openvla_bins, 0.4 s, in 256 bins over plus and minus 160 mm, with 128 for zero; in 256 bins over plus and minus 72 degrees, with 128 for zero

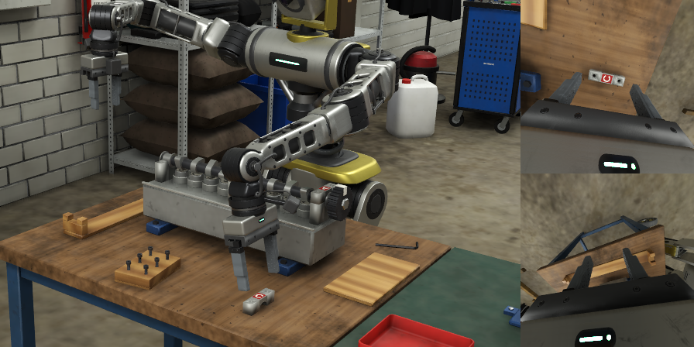R -384 -177 2118, -4 95 32, 66 -21 72, 54. L -3 187 1577, 14 97 20, -56 24 -79, 88. Base. Camera 738, 4 -95 -31

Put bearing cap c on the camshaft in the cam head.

128 128 128 128 128 128 126 128 132 129 128 128 128 203 128 128 128
